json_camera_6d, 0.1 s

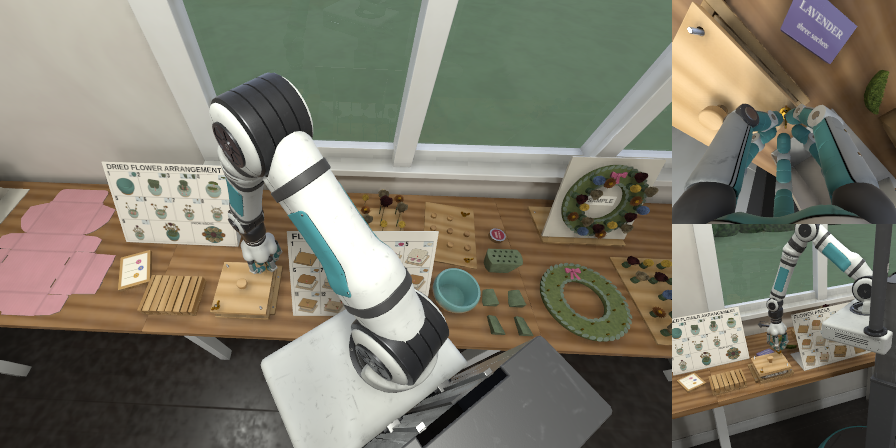R -224 125 940, 0 57 82, 99 13 -9, 19, tips 0 -16 145, 17 -5 147, 11 15 146, -11 14 146, -17 -6 146. Base. Camera 943, 0 -58 -82
{"arm": {"position": [-0.224, 0.125, 0.940], "rotation": [0.160, -0.809, 0.566, 0.987, 0.131, -0.093], "gripper": 0.019, "thumb": [0.000, -0.016, 0.145], "index": [0.017, -0.005, 0.147], "middle": [0.011, 0.015, 0.146], "ring": [-0.011, 0.014, 0.146], "little": [-0.017, -0.006, 0.146]}, "base": [0.000, 0.000, 0.000]}

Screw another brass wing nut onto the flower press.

{"arm": {"position": [-0.223, 0.124, 0.941], "rotation": [-0.263, -0.790, 0.553, 0.965, -0.216, 0.150], "gripper": 0.020, "thumb": [0.000, -0.017, 0.146], "index": [0.018, -0.006, 0.147], "middle": [0.010, 0.014, 0.146], "ring": [-0.011, 0.015, 0.146], "little": [-0.017, -0.006, 0.147]}, "base": [0.000, 0.000, 0.000]}
